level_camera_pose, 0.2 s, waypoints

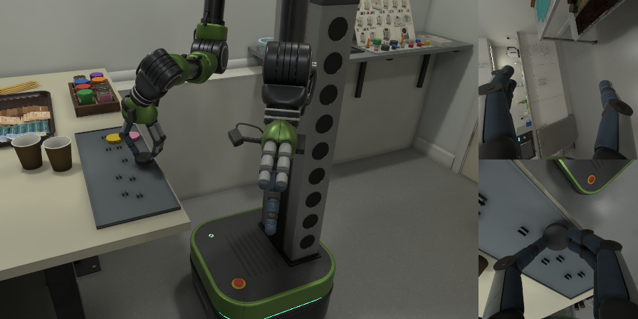R -234 505 916, 1 100 0, 96 -1 -27, 30, tips 0 -24 144, 12 22 146, -12 22 147. L 58 354 486, -14 46 -88, 7 89 45, 126, tips 0 75 145, 12 -74 147, -12 -74 147. Base. Camera 1306, 1 50 87, 100 -3 0
R441626479501600500596499473030t500500500i500500500m500500500 L515589371486546412507589545126t500500500i500500500m500500500 B500500500

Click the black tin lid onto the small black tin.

R441615479501600500596499473015t500515495i500489496m500488496
